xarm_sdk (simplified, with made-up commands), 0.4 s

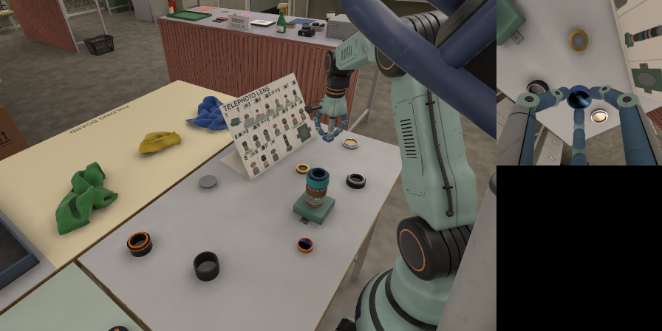R 361 -360 135, 1 -1 -100, 43 -90 1, 34, tips 0 -25 146, 22 13 146, -21 12 146. Base. Camera 38 500 701, 49 -62 -62, -80 -60 -4
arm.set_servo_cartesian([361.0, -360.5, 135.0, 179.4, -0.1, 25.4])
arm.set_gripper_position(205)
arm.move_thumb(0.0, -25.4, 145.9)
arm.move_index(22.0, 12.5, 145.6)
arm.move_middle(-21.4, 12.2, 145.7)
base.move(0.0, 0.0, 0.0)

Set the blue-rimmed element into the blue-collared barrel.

arm.set_servo_cartesian([332.1, -268.7, 166.6, 179.9, -0.1, 34.9])
arm.set_gripper_position(116)
arm.move_thumb(0.0, -14.8, 141.7)
arm.move_index(9.2, 5.4, 139.6)
arm.move_middle(-8.7, 5.2, 139.7)
